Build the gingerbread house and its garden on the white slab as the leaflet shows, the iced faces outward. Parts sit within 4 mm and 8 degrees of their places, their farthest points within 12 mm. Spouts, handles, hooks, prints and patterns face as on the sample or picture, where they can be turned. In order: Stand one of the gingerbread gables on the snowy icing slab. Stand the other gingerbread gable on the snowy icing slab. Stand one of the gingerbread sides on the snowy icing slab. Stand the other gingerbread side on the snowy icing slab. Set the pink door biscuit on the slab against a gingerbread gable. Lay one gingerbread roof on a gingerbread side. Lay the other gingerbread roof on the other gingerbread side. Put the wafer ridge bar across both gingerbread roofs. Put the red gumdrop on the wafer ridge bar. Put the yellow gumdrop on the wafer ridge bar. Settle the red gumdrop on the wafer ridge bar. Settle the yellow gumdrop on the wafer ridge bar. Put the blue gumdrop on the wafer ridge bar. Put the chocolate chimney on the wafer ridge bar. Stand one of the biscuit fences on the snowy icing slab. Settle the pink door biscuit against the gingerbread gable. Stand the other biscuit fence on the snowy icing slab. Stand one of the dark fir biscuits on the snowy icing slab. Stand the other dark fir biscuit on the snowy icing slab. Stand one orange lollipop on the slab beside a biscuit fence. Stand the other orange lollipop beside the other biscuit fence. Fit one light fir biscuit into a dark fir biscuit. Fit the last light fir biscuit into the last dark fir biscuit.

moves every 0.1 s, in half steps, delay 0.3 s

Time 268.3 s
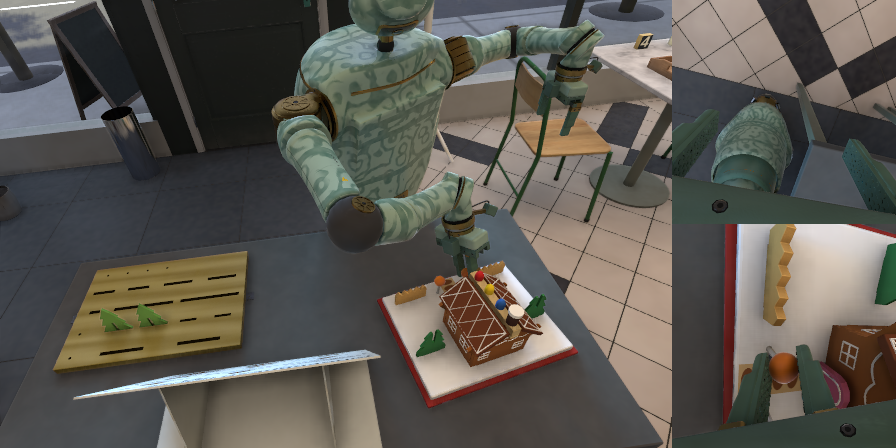C543 R565685391521594473558465427028e501611361 L642646492500600500516500401110e627613560

R499498502
hold
hold
R495480506
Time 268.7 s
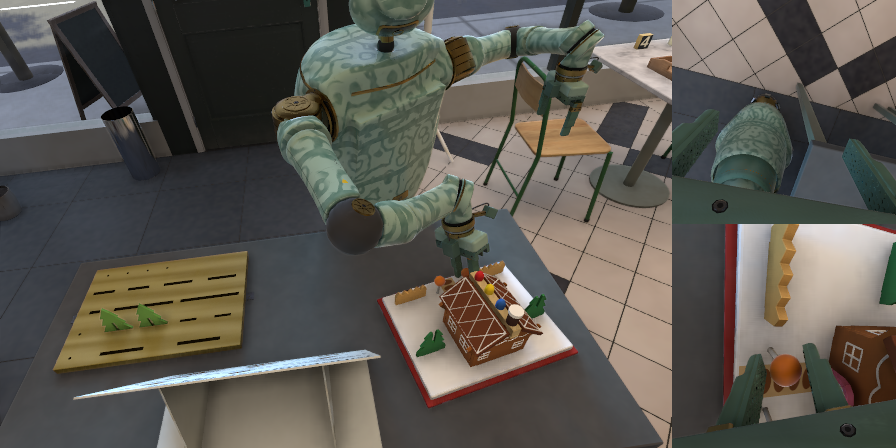C543 R565686391521594473558466426034e501611361 L642646492500600500516500401110e627613560

R491456513
R492434512
R492422503500502500500
R471420487504510500500
R444430469509518500500
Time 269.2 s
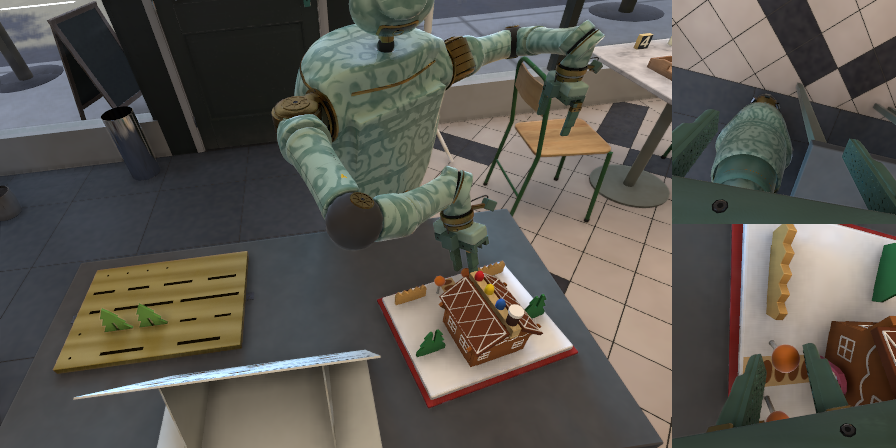C543 R564680393521594473558466426034e501608361 L642646492500600500516500401110e627613560

R421452457512524499500
R405472449513530500500
R399486446513534500500
R397490447513534500500
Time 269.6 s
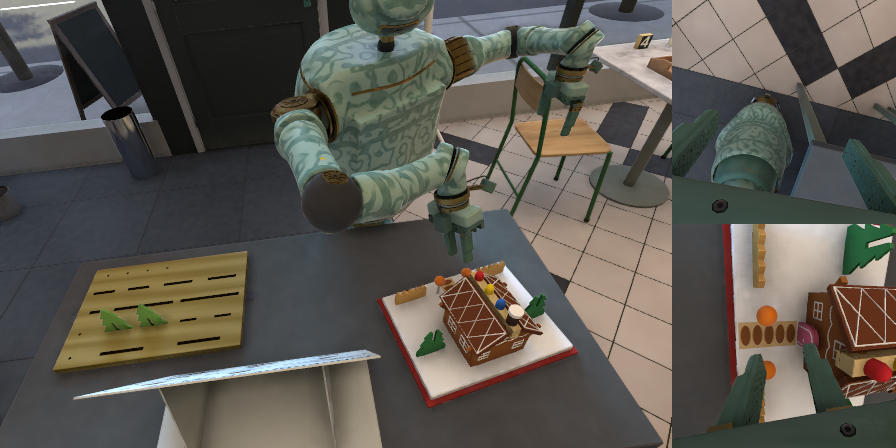C543 R556665388519595475551469420034e493596359 L642647492500600500516500401110e627613560

R396494449513534500500
R395498451513536500500
R392502452514536503500
R390504455513536505500
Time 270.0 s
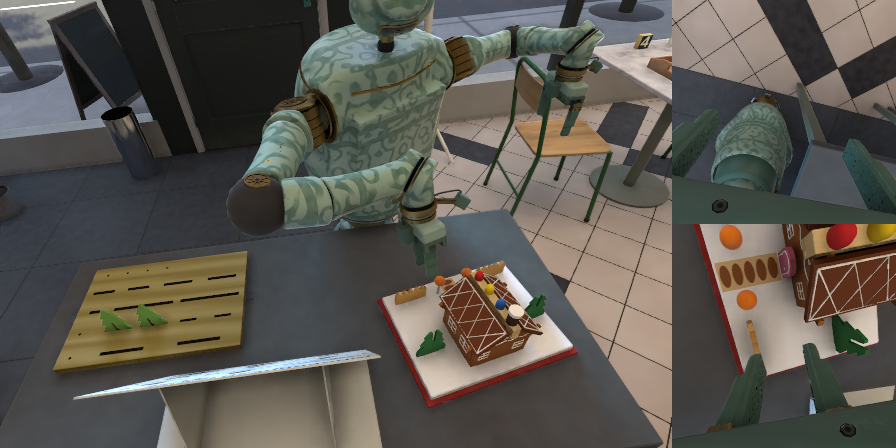C543 R535661377515597481530477408034e466594357 L642646492500600500516500401110e627613560

R390506460512536504500
R389506461512536504500
R388506465513538505500
R385508470512538506517
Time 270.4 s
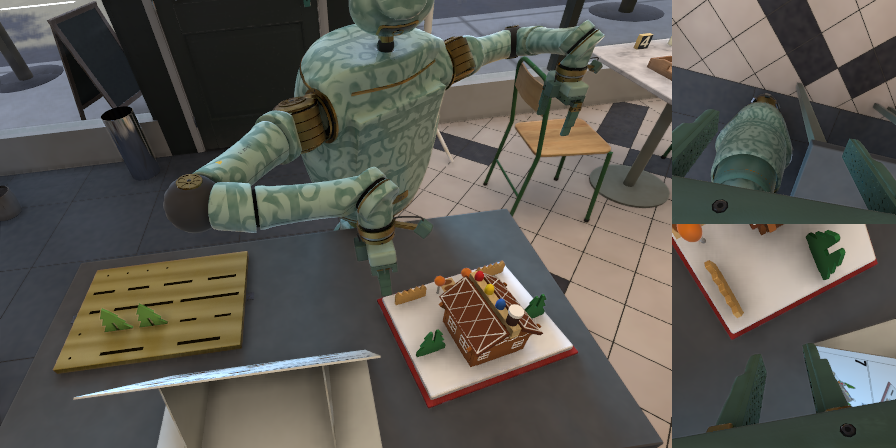C543 R512661367510599487505487401034e438598364 L642646492500600500516500401110e627613560

R385508475512538506500
R383506478511536505500
R382504485510538507500e443532581
R382504489510538507500e452530576
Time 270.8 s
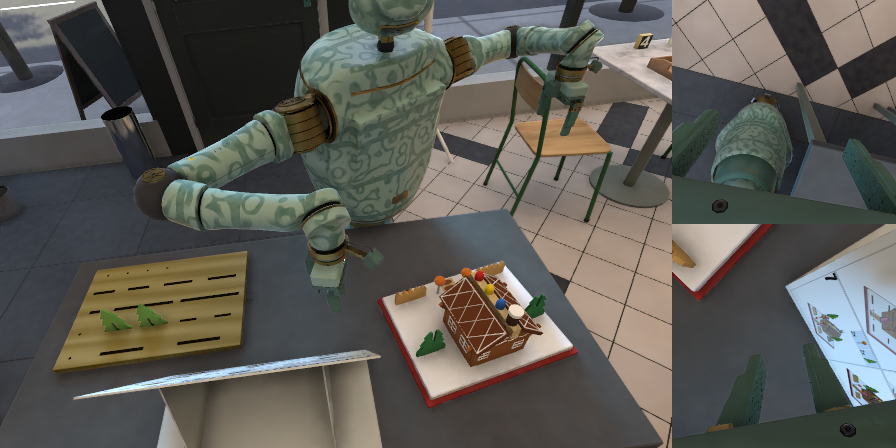C543 R489663361505600495479496402048e418604379 L642646492500600500516500401110e627613560

R382504493511538505500e462528575
R382504498508538506500
R381502504508538506500
R382502507508538506500
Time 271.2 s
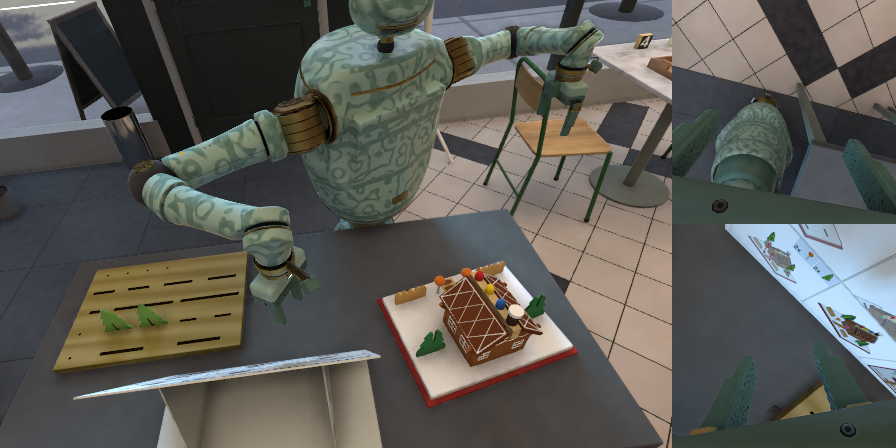C543 R465663357501600502453502412051e405610396 L642646492500600500516500401110e627613560

R382502511506538505500e481508567
R382502516504538505500e486506562
R383500518504538506500e489504562
R384500521505538507500e491500552
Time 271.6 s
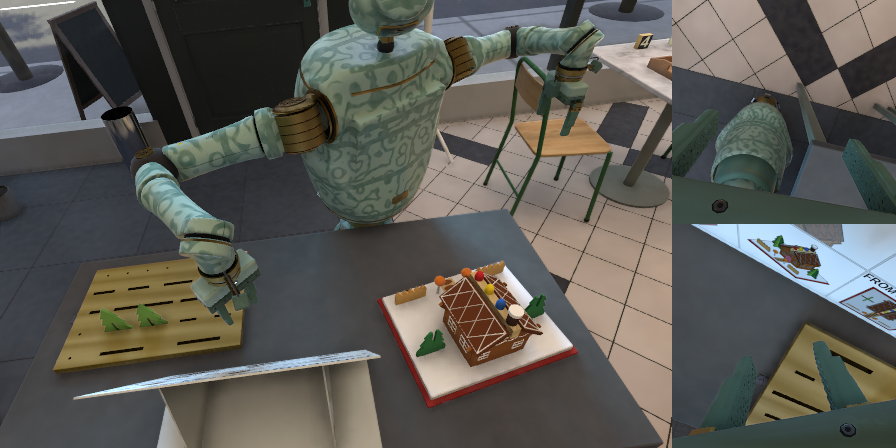C543 R440664358500600507431505428051e399613411 L642646492500600500516500401110e627613560

R387500523505536507500e494500546
R386500525505536507500e496498538
R386500529505536507500e497494532
R388500530504536506500e498494526
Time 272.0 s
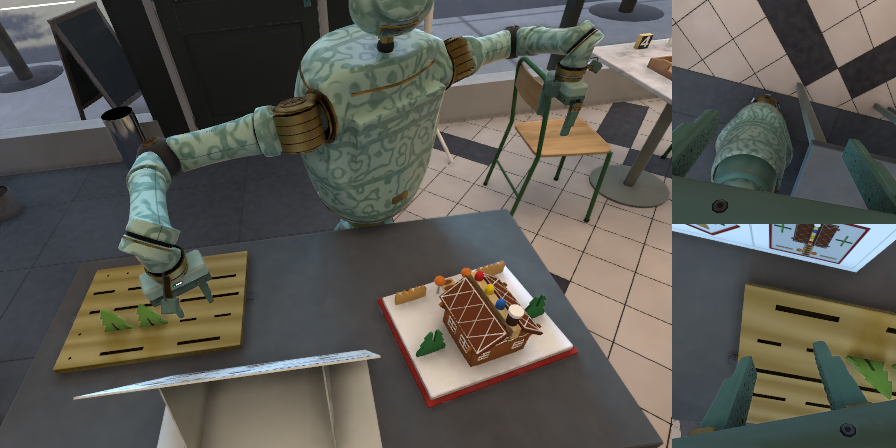C543 R416663362499599511413505450051e396614424 L642646492500600500516500401110e627613560

R392504530504534506500e499498520
R402512529504532506500e500506509
R435526518504522506500e502516501
R468534510503510504500
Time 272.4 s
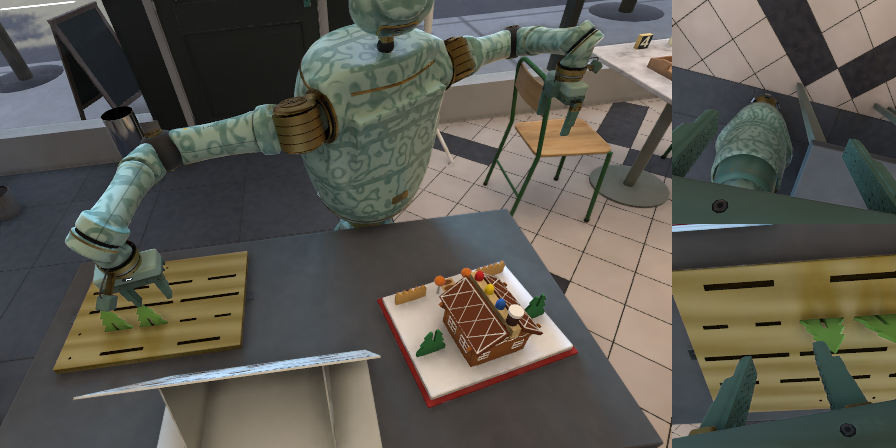C543 R395664367499599514404503471051e396614432 L642646492500600500516500401110e627613560

R489524503
hold
hold
hold
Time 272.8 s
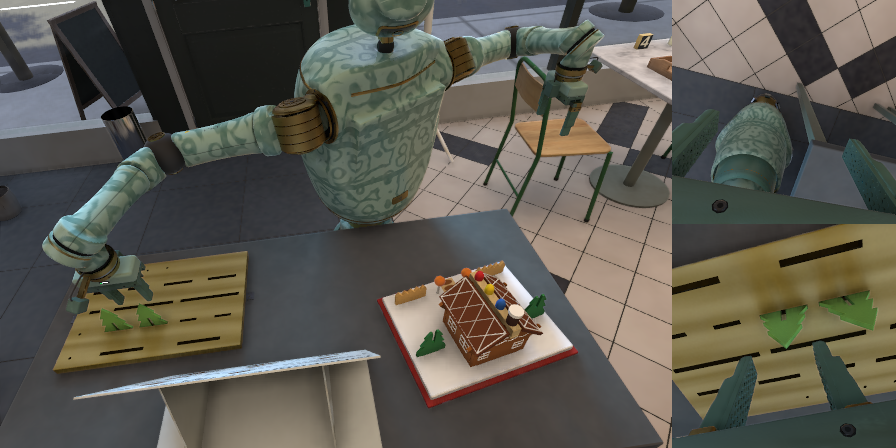C543 R381669371499599516401501487051e396617433 L642646492500600500516500401110e627613560

R498514499
R498532499
R498542499
R500546500e507532499
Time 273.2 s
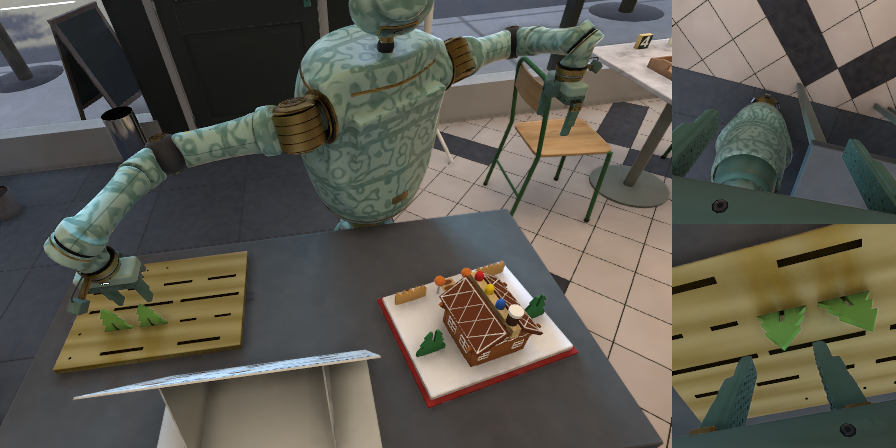C543 R381670371498599516401500487051e396617433 L642646492500600500516500401110e627613560

R500544500e510538503
R500538500
R500522500
hold
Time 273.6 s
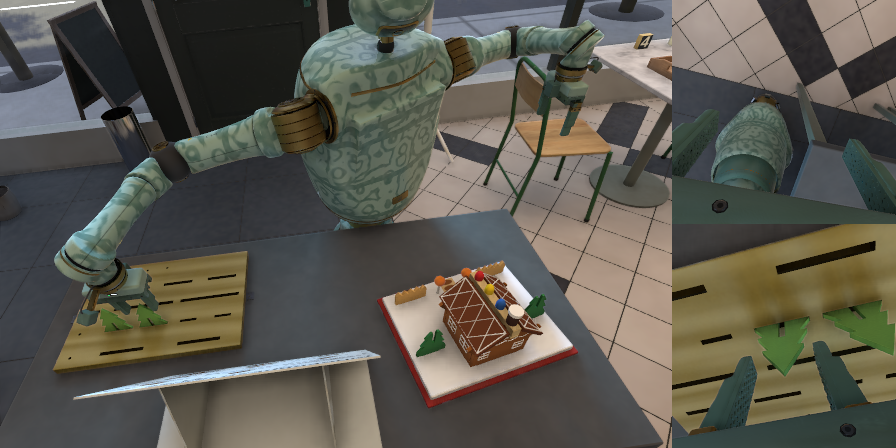C543 R380679371498599516401500487051e397622433 L642646492500600500516500401110e627613560

hold
R499498502499500502486
hold
hold
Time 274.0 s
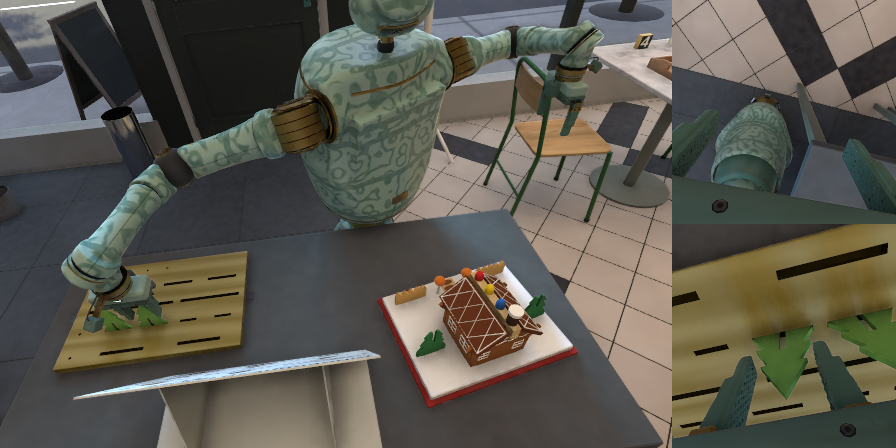C543 R380683371498599516401500487051e398626432 L642646492500600500516500401110e627613560

hold
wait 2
R500484500
R500468500
R503454499
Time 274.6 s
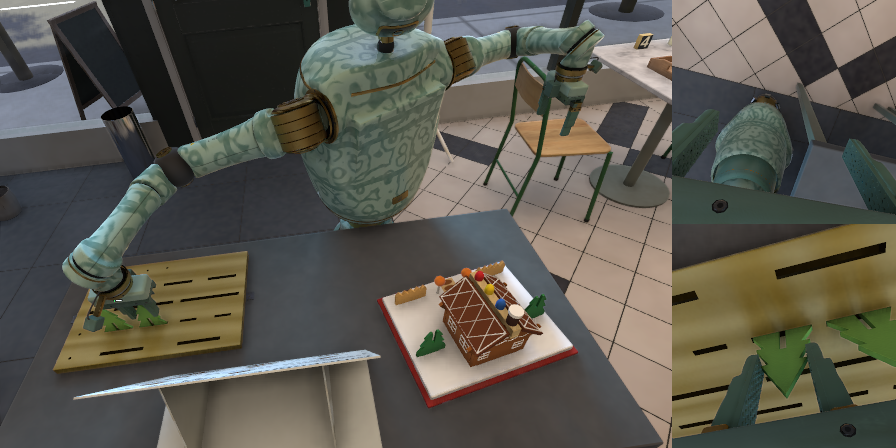C543 R380683371497599516401499487039e398626433 L642646492500600500516500401110e627613560

R512450499498496499500e493472505
R546458494497486496500e495484506
R581472487494476495500
R599480483494468495500
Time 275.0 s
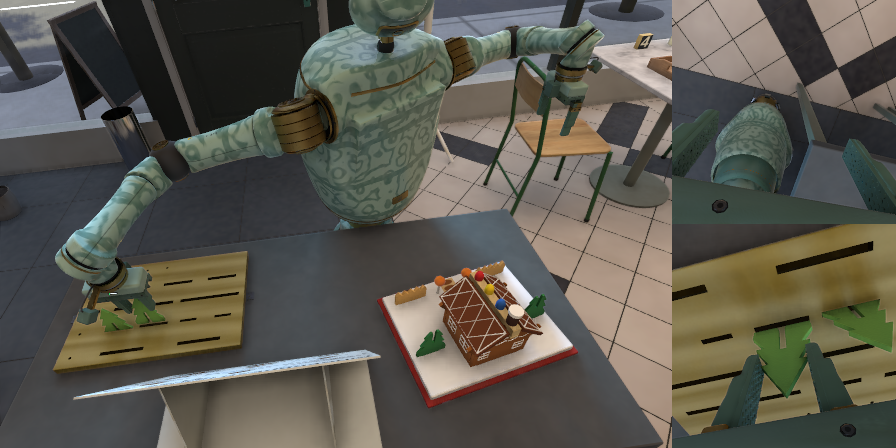C543 R381676371497599516401499487039e397622433 L642646492500600500516500401110e627613560

R605486484494466495500e499500497
R607488485492468494500e500506491
R605486484491468495500e500504482
R608486483491466495500e500500473
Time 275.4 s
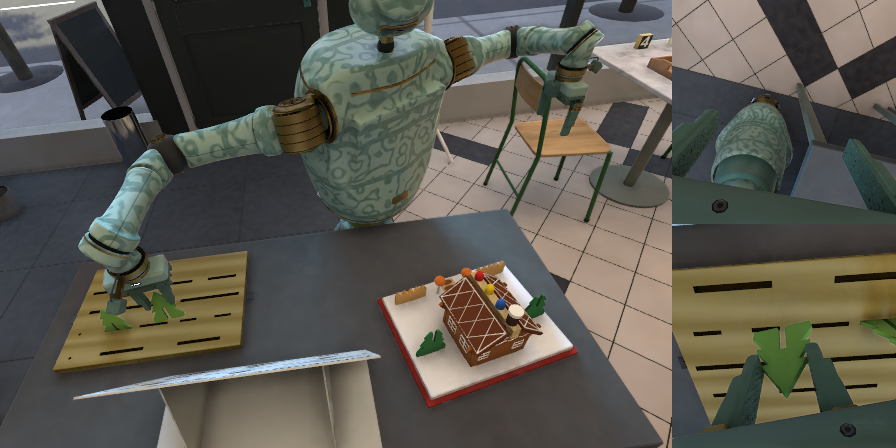C543 R398670368498599511405501468039e396619434 L642646492500600500516500401110e627613560

R608486481493466496500e501498462
R608486483496466495500e502494452
R607486485496466495500e505490442
R607486485496466495500e509486435
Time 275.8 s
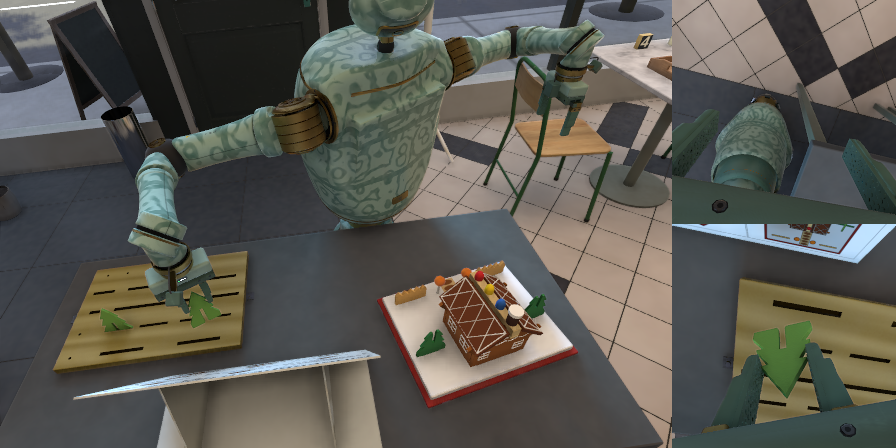C543 R421667365498600504416501446039e397619431 L642646492500600500516500401110e627613560

R607486485496466498500e514486424
R608486483498466499500e520482413
R607486485498466499500e530476407
R608484486501464498500e539472403
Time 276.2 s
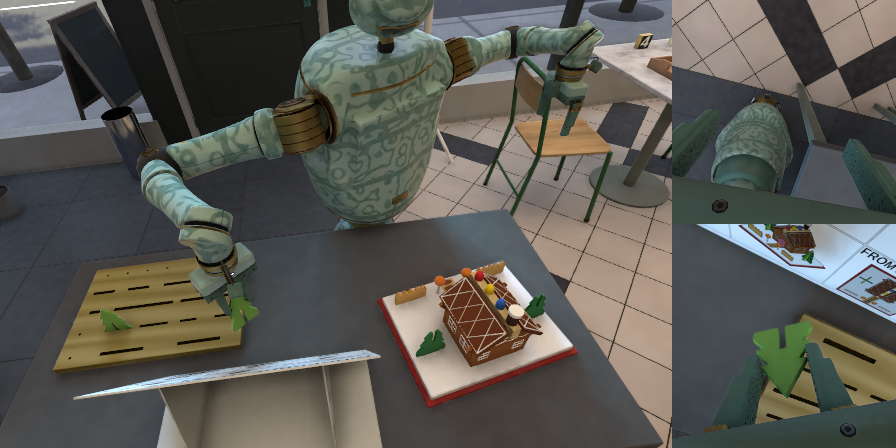C543 R440664362499600501430501429039e398617419 L642646492500600500516500401110e627614560

R607484485501464498500
R607484485500466500500
R607486485499466502500
R607484485499466502500
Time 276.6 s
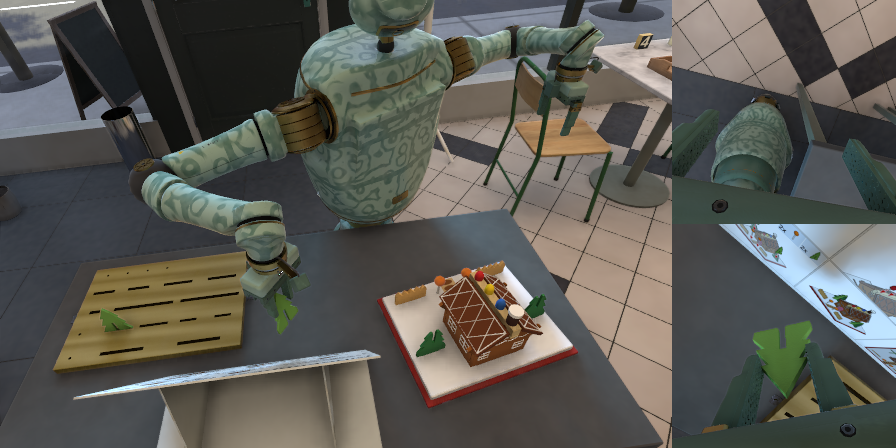C543 R463661359499600501450500413039e404612399 L642646492500600500516500401110e627613560

R607484485499466502500
R604484486498466504500
R604484486499466506500
R607484485498466508500
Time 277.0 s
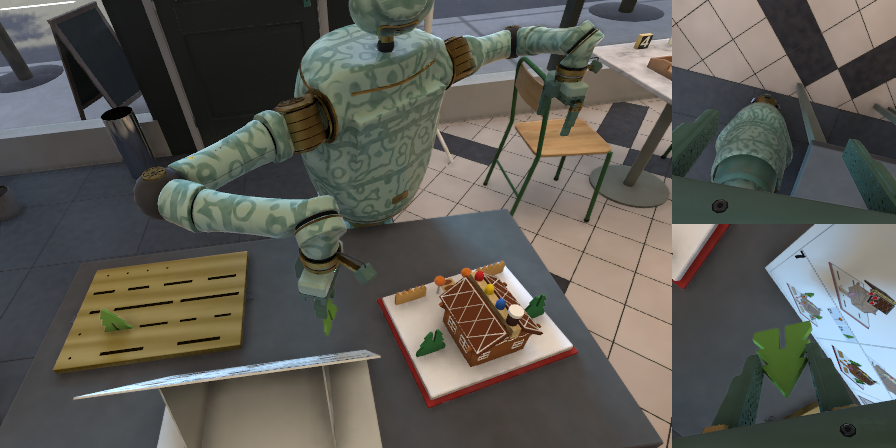C543 R486658356497600500474500404039e418603378 L642646492500600500516500401110e627613560

R607484485498466508500e619466451
R604484486501468507500
R602486485501468507500
R598492485501468507500
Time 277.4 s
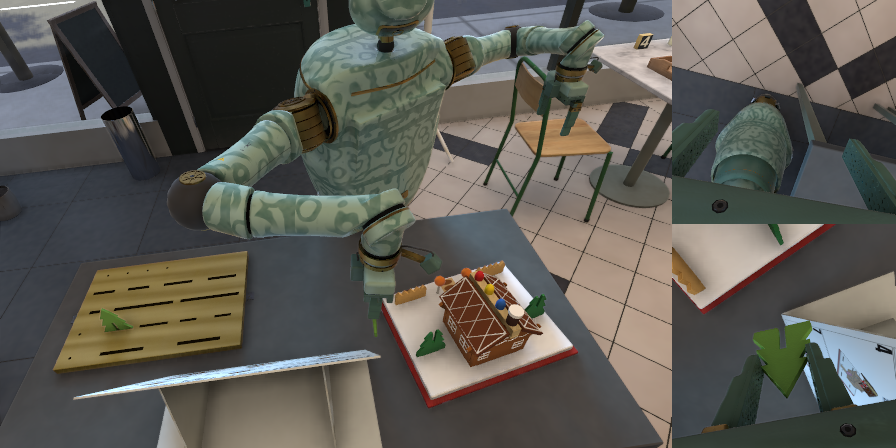C543 R508655353492600499499499400039e441596363 L642646492500600500516500401110e627613560

R588500487499472506500
R559516490498482504500
R527528496499490502500
R506520496
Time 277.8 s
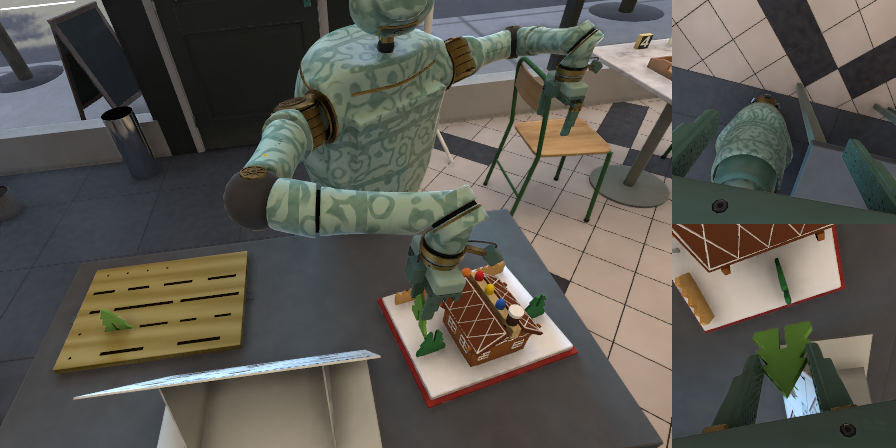C543 R532653350485599497525501403039e465591357 L642646492500600500516500401110e627613560

R501506498
hold
hold
R500510500498502499500
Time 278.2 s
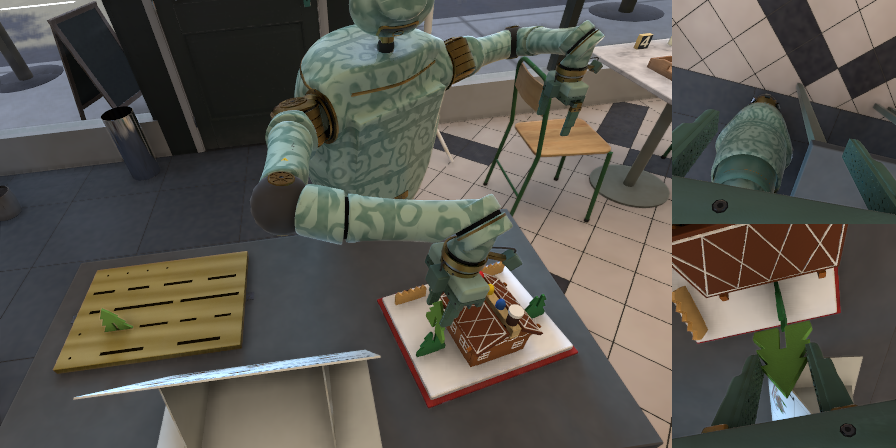C543 R538657349484599496532501405039e475594357 L642646492500600500516500401110e627613560

R498520499
R497526501
R499528502
R500538500
R500544500
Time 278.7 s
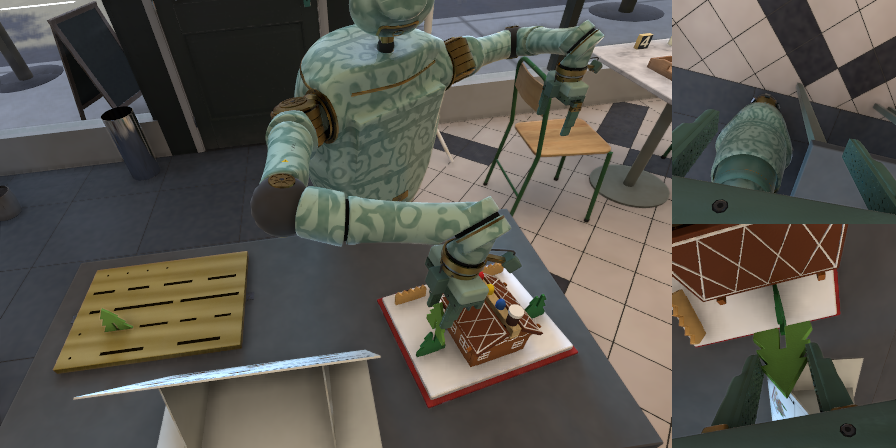C543 R538659349484599495531500405039e475595356 L642646492500600500516500401110e627613560

R500542500
R499534502
R499534502
R499536502
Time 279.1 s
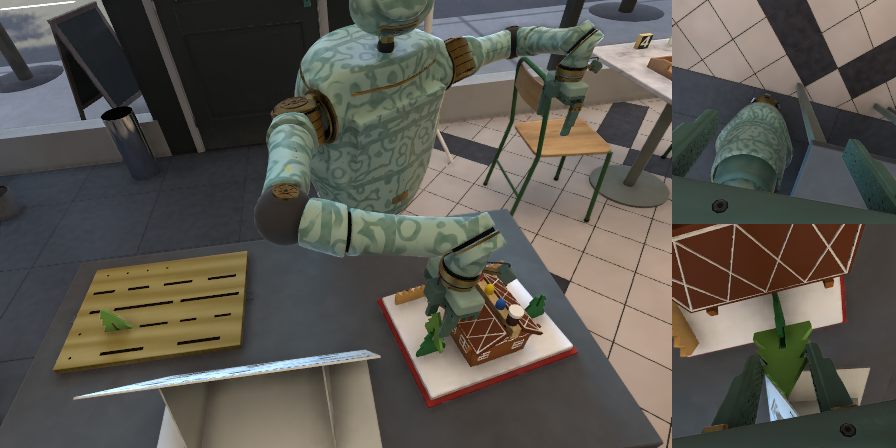C543 R538668349484599495531500405039e475600356 L642646492500600500516500401110e627613560

R500534500
R500530500
R499518502
hold
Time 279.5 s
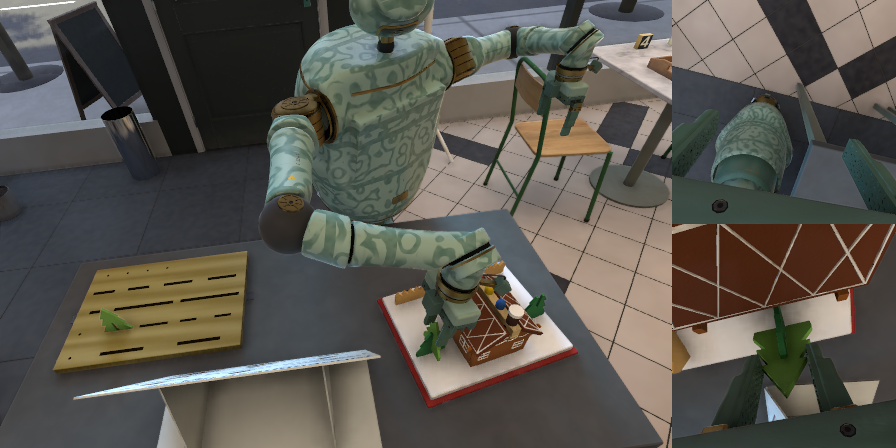C543 R538676349484599495531500405039e476604356 L642646492500600500516500401110e627613560

hold
R498500499500500500510
hold
hold
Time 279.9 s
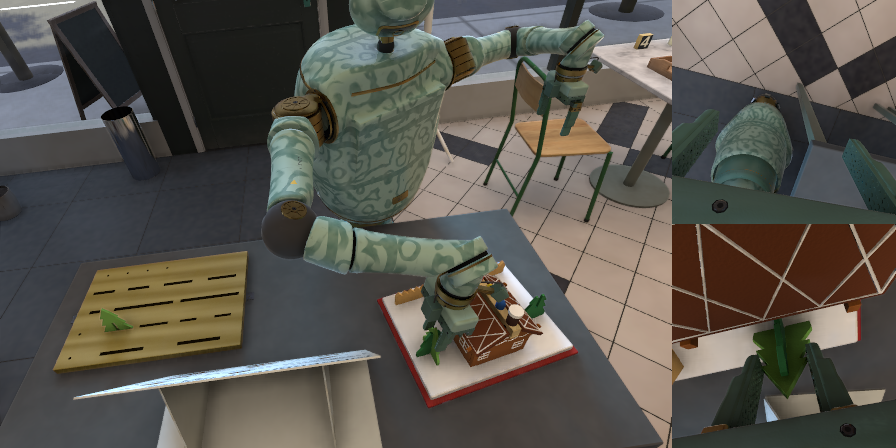C543 R538680349484599495531500405039e476606356 L642646492500600500516500401110e627613560

hold
hold
R499500502
hold
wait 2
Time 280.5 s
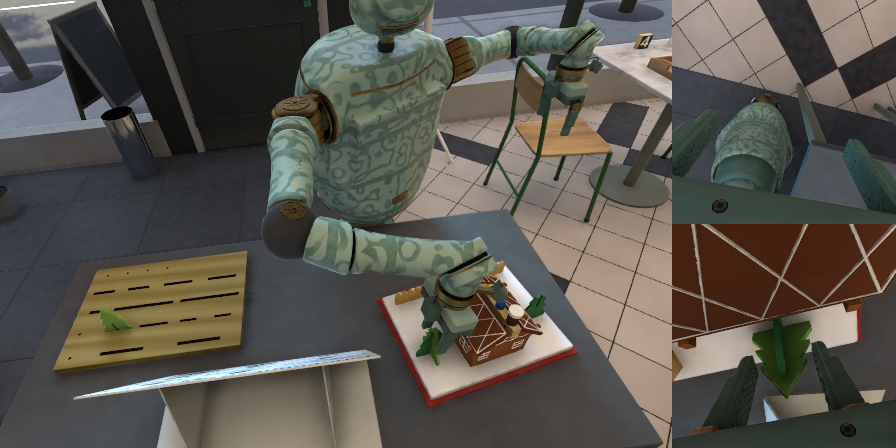C543 R538680349484599495531500405049e476607356 L642646492500600500516500401110e627613560

R500478500
R500458500
R500444500
R495440502
R476444503499506497500
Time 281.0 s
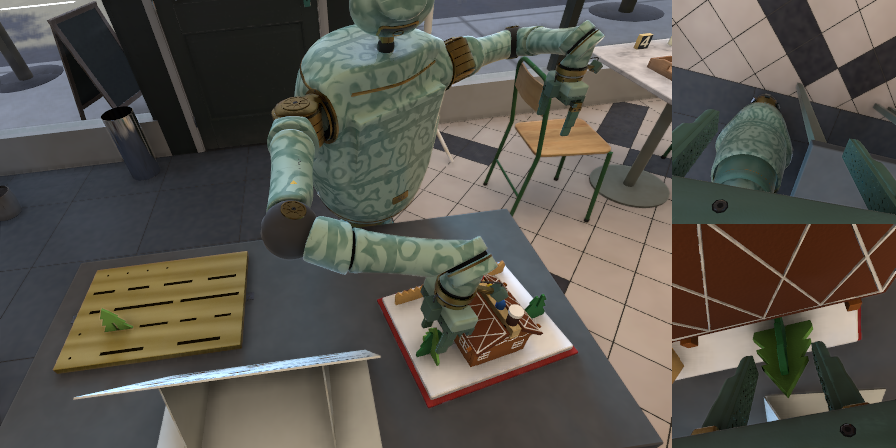C543 R538678349484599495531500405049e476606356 L642646492500600500516500401110e627613560

R450454506499514497500
R421474509500522496500
R402492511498528495500
R393500511498530495500
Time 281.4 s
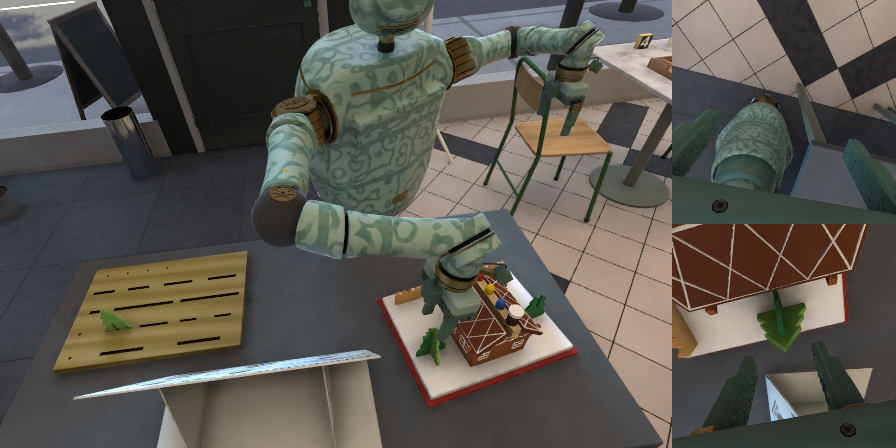C543 R536666349485599495529499404049e472599356 L642647492500600500516500401110e627613560

R393500511498530495500
R393500512500530496500
R393500512500530496500
R393502512500530496500
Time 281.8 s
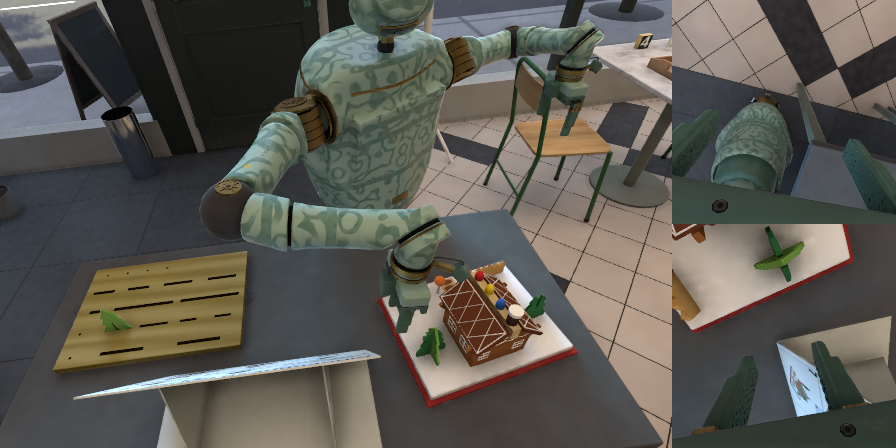C543 R517663351489599496511497401049e451598359 L642646492500600500516500401110e627613560

R393502512500530496500
R393500512500530496500
R391500511499530497500
R393502512501530498500
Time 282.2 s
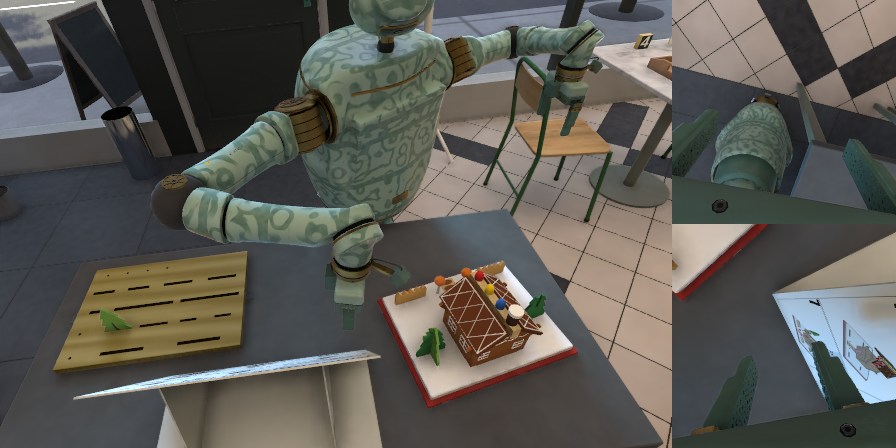C543 R494663354492600497488497401049e428601371 L642646492500600500516500401110e627613560

R391502511502532496503e437536600
R391500511502532496500e447536599
R391500511501530498500e456534599
R391502511501530498500
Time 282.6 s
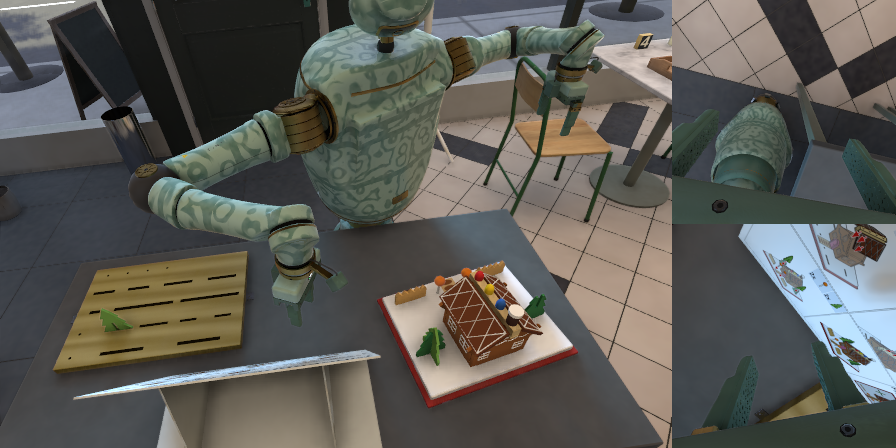C543 R471663356496600499467497406049e409608390 L642646492500600500516500401110e627613560

R391502511501530498500
R390500513500530500500
R390500513500530500500e490516571
R391500511500532500500e496518561
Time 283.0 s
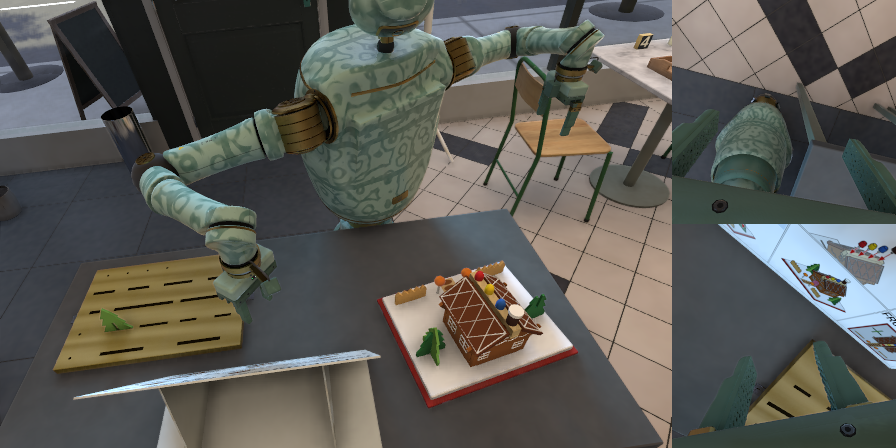C543 R451663359499600500449499414052e399615411 L642646492500600500516500401110e627613560

R391500511500532500500e497512550
R391500511501530503500e499506542
R391500511501530503500e501506534
R391500511499530502500e501506525
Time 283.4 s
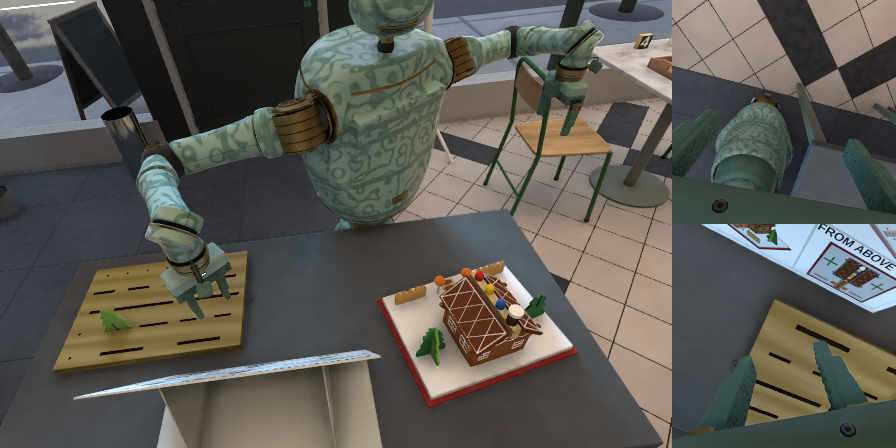C543 R425663361501600500428500430052e397618427 L642646492500600500516500401110e627613560

R391500511499530502500e501506516
R391500511499532502500e501504507
R391500511500532500500e501504498
R393500512502530501500e500500491
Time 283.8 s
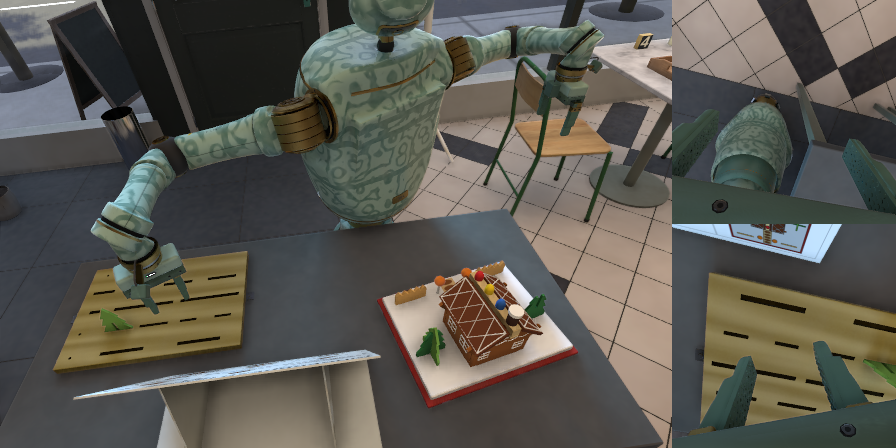C543 R402663364500600500415500448052e397620435 L642646492500600500516500401110e627613560

R393500511501530503500e502504483
R399506509498528504500
R410514510499526502500
R441524506501516503500
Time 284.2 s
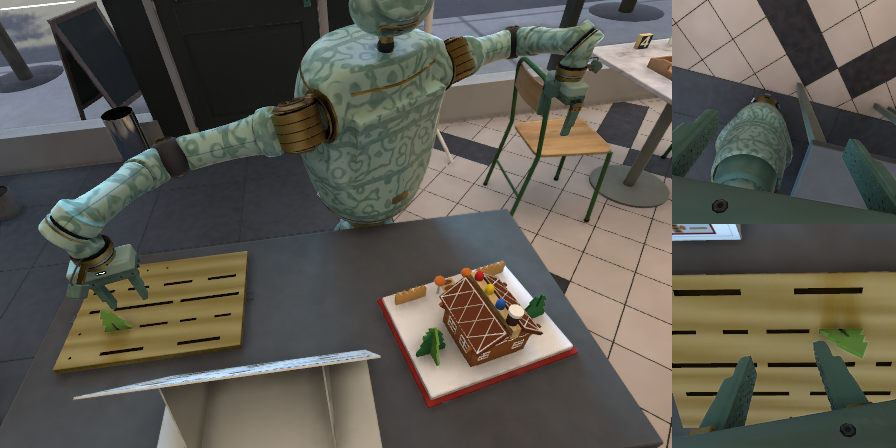C543 R379663366501600500405501469052e397621435 L642646492500600500516500401110e627613560

R472530502501508503500
R491522500
hold
hold
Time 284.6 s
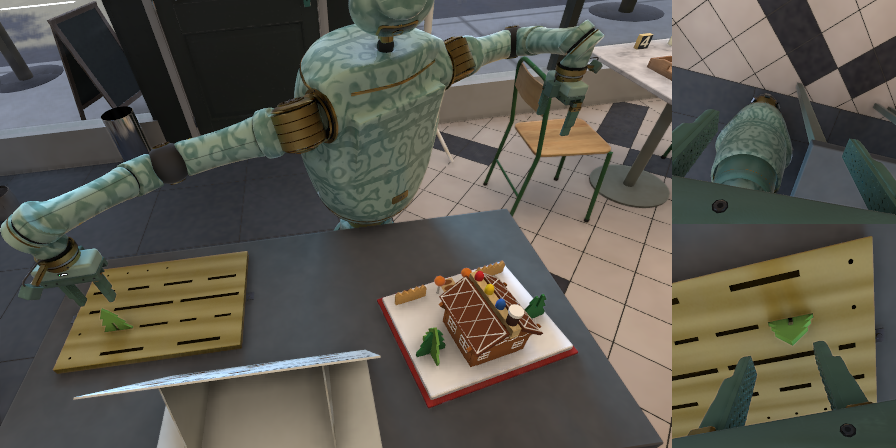C543 R361666368501600500401501486052e397622430 L642646492500600500516500401110e627613560

hold
R498514499
R498532499
R500542500e508528497
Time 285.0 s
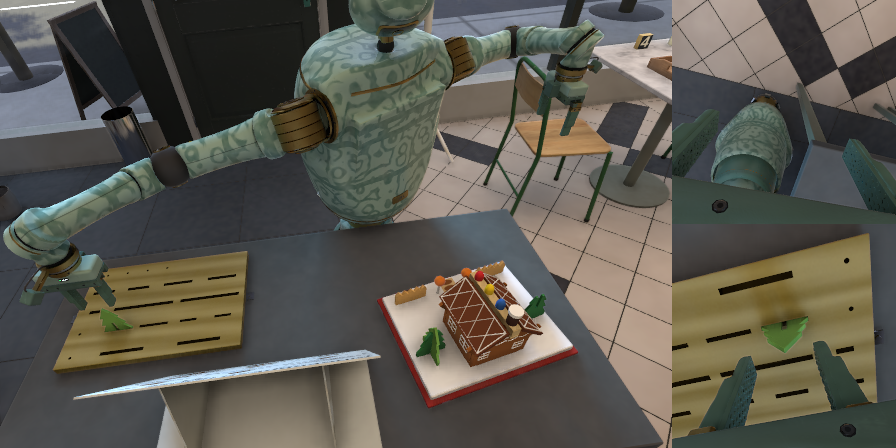C543 R360669368500600500401500487052e398623430 L642646492500600500516500401110e627613560

R500546500e511534497
R500544500
R500538500
R500520500
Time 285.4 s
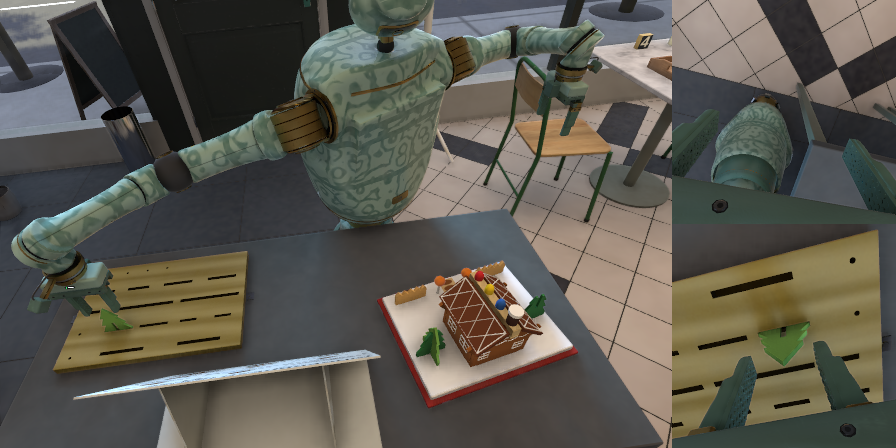C543 R360676368500600500401500487052e398627429 L642646492500600500516500401110e627613560

R500506500
hold
hold
R500498500499500502486
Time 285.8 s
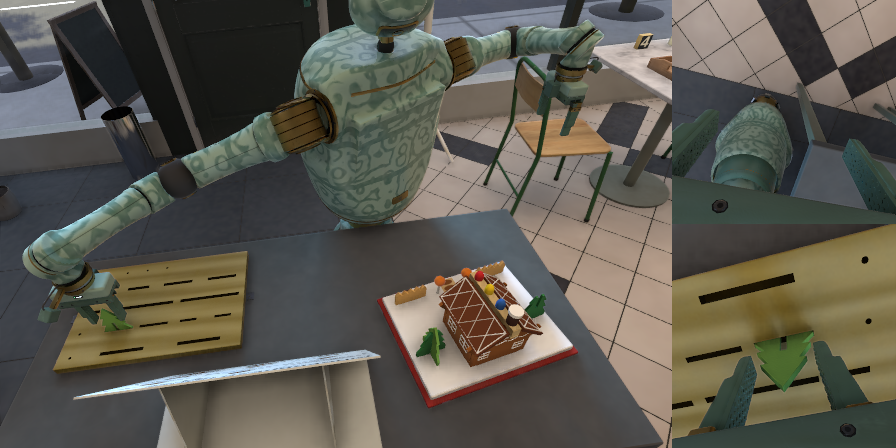C543 R360683368500600500401500487052e400631428 L642646492500600500516500401110e627613560

hold
R500500500500500500500
R500500500
hold
hold
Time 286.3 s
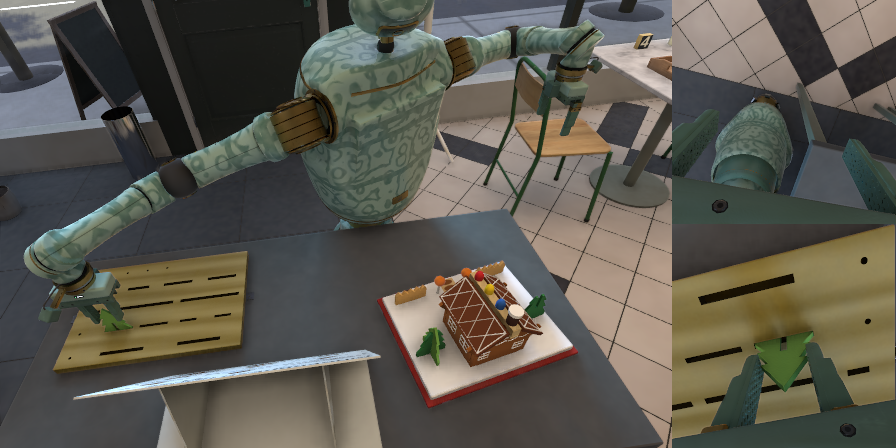C543 R360683368499600500401499487039e400631429 L642646492500600500516500401110e627613560

R500484500
R500466500
R504450500
R516446499500496500500
R551460497500488500500e495488522
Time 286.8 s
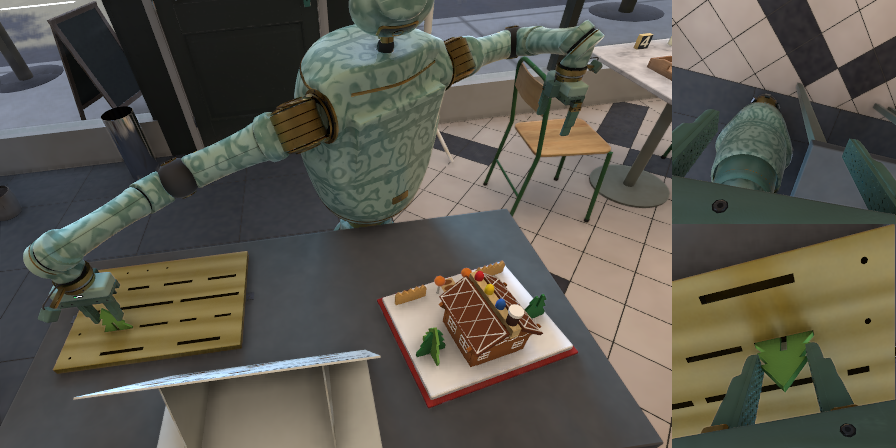C543 R360682368499600500401499487039e400630429 L642646492500600500516500401110e627613560

R589478494500480500500e498498530
R607488492500478500500e500500531
R611490494501476498500
R611490494501476498500
